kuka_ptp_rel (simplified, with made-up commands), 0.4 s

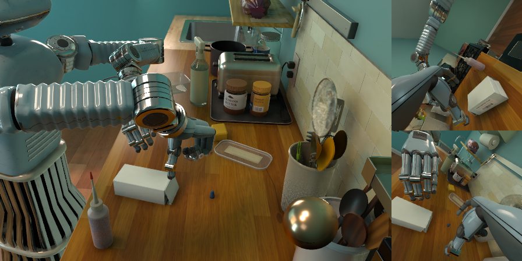R joints 111 65 -96 74 142 -63 -54, 597 -127 159, -3 -17 -98, 26 95 -17, 61, tips 16 31 126, 17 147 128, 7 69 82, -9 63 72, -20 60 62. L joints 67 62 -44 138 56 -52 16, 451 -36 139, 44 -6 -90, -29 93 -20, 101, tips 16 -30 126, 25 -148 127, 6 -148 127, -11 -149 122, -28 -152 106. Torso joints 344. Camera 762 -684 612, -21 82 -54, 96 27 3

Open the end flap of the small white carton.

R: PTP_REL {A1 -5.53, A2 -12.43, A3 6.22, A4 -15.49, A5 -0.97, A6 -10.74, A7 -11.66}
R: GRIP(61.9)
L: PTP_REL {A1 0.56, A2 -4.00, A3 -7.26, A4 -2.45, A5 -0.27, A6 7.29, A7 -12.33}
L: GRIP(101.4)
SET_torso({t1 0.9})
